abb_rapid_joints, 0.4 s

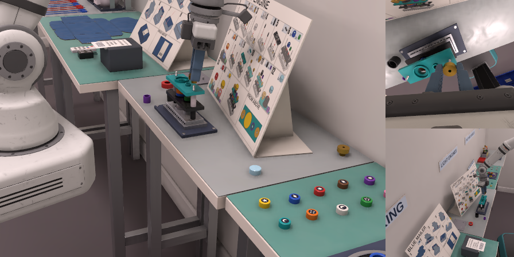R joints 6 17 122 4 48 -156, 456 -32 137, -12 7 -99, -55 -83 1, 24. Torso joints 471. Base. Camera -191 -827 481, 57 70 -42, 78 -62 2
MoveAbsJ [6.4,17.1,121.9,4.5,48.4,-156.1], vmax, fine, tool0;
g_MoveTo 24.0;
Set_torso [471.2];
Set_base [0.0,0.0,0.0];

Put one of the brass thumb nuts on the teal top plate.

MoveAbsJ [6.5,17.6,122.2,4.5,47.5,-156.2], vmax, fine, tool0;
g_MoveTo 17.4;
